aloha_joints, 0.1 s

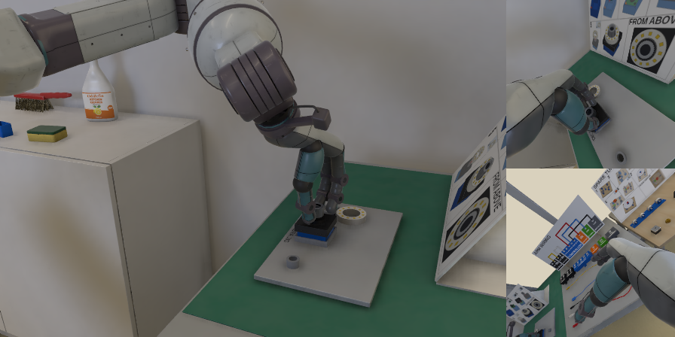R joints 82 29 -16 121 70 -86 94, 701 -41 281, -9 93 -36, 93 -5 -36, 119, tips 21 -14 152, 30 130 154, 6 130 155. L joints 68 103 -40 126 65 -101 129, 479 634 66, 2 0 -100, 19 -98 0, 28, tips 22 -34 153, 34 -81 155, 9 -82 154. Torso joints 291. Camera 942 123 406, -72 59 -37, 64 76 -4
[1.182, 1.793, -0.704, 2.191, 1.140, -1.754, 2.256, 0.23, 0.022, -0.034, 0.153, 0.034, -0.081, 0.155, 0.009, -0.082, 0.154, 1.425, 0.511, -0.272, 2.109, 1.216, -1.505, 1.637, 1.00, 0.021, -0.014, 0.152, 0.030, 0.130, 0.154, 0.006, 0.130, 0.155, 0.291]

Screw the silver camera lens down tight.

[1.175, 1.753, -0.678, 2.167, 1.161, -1.835, 2.305, 0.24, 0.021, -0.033, 0.153, 0.034, -0.081, 0.155, 0.009, -0.082, 0.154, 1.424, 0.512, -0.270, 2.109, 1.217, -1.504, 1.637, 1.00, 0.021, -0.014, 0.152, 0.030, 0.130, 0.154, 0.006, 0.130, 0.155, 0.291]
